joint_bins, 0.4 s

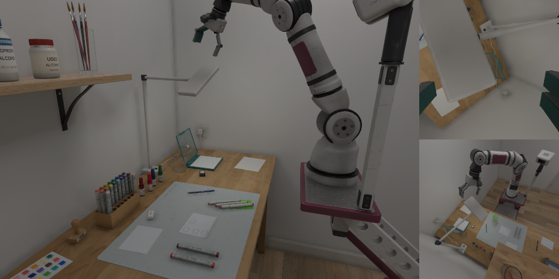R joints -10 24 -57 62 29 76 77, 774 -242 1427, 44 -18 -88, 79 -39 48, 120. Torso joints 477. Camera 361 958 1384, 30 -91 -29, -95 -31 0

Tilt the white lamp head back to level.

129 129 127 127 127 126 128 255 128
